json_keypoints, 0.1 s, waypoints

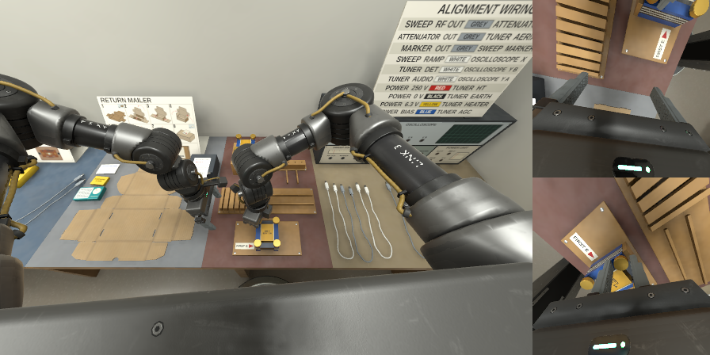R 373 3 89, 0 0 -100, 90 -44 0, 30. L 404 151 123, -2 -21 -98, -100 8 0, 110. Base. Head -4 54. Camera 123 -6 687, 58 -5 -81, -8 -100 0
{"right": {"points": [373.2, 3.3, 208.9, 350.6, 14.5, 89.0, 395.8, -7.7, 88.9]}, "left": {"points": [405.8, 176.1, 240.2, 339.1, 156.1, 122.8, 468.7, 146.1, 122.9]}, "base": [0.0, 0.0, 0.000], "head": [-0.077, 0.944]}

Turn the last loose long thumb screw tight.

{"right": {"points": [373.2, 3.6, 208.8, 348.9, 15.7, 88.8, 397.7, -8.1, 88.8]}, "left": {"points": [405.3, 176.3, 240.0, 339.0, 156.3, 122.4, 468.5, 144.9, 123.2]}, "head": [-0.083, 0.941]}
